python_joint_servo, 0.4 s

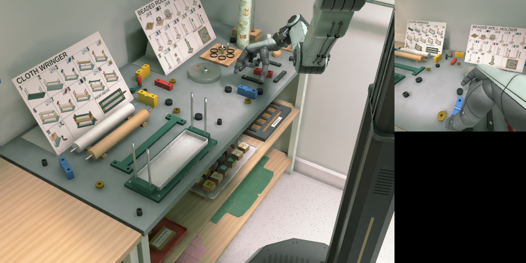R joints 81 30 58 47 -91 -49, 334 -488 102, 19 48 -86, 93 -37 0, 65, tips 20 -1 148, 20 114 150, 8 52 90, -13 48 80. Torso joints 757. Base. Camera 171 1189 1119, 17 -77 -62, -98 -22 0
arm.servo_j([1.415, 0.525, 1.007, 0.819, -1.596, -0.861])
arm.gripper.move(0.065)
arm.move_thumb(0.020, -0.001, 0.148)
arm.move_index(0.020, 0.114, 0.150)
arm.move_middle(0.008, 0.052, 0.090)
arm.move_ring(-0.013, 0.048, 0.080)
torso.move(0.757)
base.move(0.000, 0.000, 0.000)

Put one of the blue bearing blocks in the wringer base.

arm.servo_j([1.415, 0.523, 1.023, 0.818, -1.603, -0.852])
arm.move_middle(0.008, 0.052, 0.089)
arm.move_ring(-0.014, 0.048, 0.080)
torso.move(0.738)
